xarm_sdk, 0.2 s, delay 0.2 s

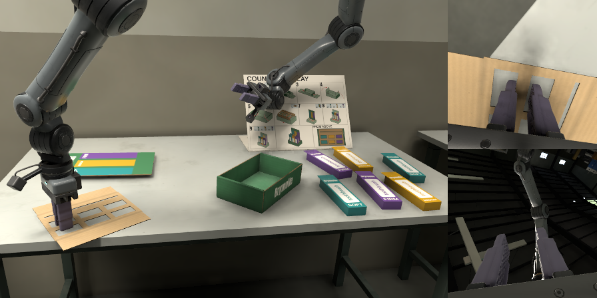R 303 -79 248, 0 96 27, -87 14 -48, 38. L 350 516 12, 0 0 -100, 99 -15 0, 19. Base. Camera -410 855 481, 60 -72 -34, -76 -65 3
right.set_servo_cartesian([302.6, -79.4, 248.4, -60.9, 56.6, 24.7])
right.set_gripper_position(342)
left.set_servo_cartesian([349.9, 515.8, 12.0, -180.0, 0.0, 81.6])
left.set_gripper_position(173)
base.move(0.0, 0.0, 0.0)

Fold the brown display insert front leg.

right.set_servo_cartesian([302.3, -80.0, 248.5, -61.0, 56.6, 24.7])
left.set_servo_cartesian([348.0, 515.0, 9.0, -180.0, 0.0, 81.5])
left.set_gripper_position(94)
base.move(0.1, 0.0, 0.0)
